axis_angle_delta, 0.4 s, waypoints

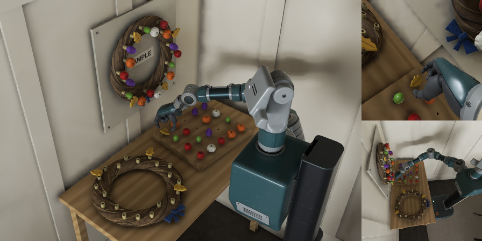R 648 -322 65, 2 2 -100, 97 25 3, 35, tips 15 12 124, 15 81 126, 6 43 74, -10 40 66, -22 39 59. Base. Camera -247 903 1317, 43 -65 -62, -83 -56 0

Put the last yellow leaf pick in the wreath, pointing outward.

position: 0.2 0.1 -1.5; rotation: 0.92 0.40 -0.06 0.3; gripper: 3.5; thumb: 0.0 0.0 0.0; index: 0.1 0.0 0.0; middle: 0.0 0.0 0.0; ring: 0.0 0.1 -0.1; little: 0.0 0.0 0.0
base: 0.0 0.0 0.0
